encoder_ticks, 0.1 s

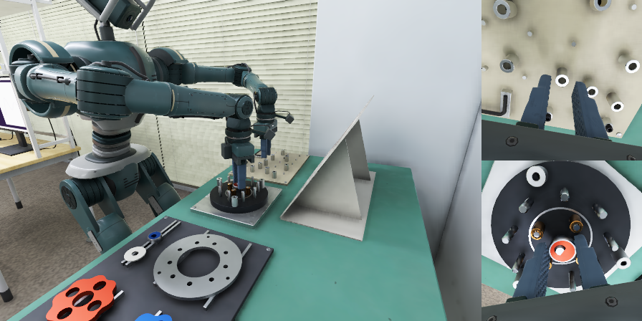R joints 88 12 -101 83 -90 79 24, 465 -3 57, -2 0 -100, 74 -68 -1, 29. L joints 83 58 -97 107 -97 79 50, 433 272 48, 0 0 -100, 0 -100 0, 25. Torso joints 374. Base. Camera 780 -574 363, -44 82 -35, 89 46 -3
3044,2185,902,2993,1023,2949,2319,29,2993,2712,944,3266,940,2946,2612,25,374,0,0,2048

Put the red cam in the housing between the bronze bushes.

3038,2184,899,2991,1019,2944,2318,20,2993,2712,944,3266,940,2946,2612,25,374,0,0,2048
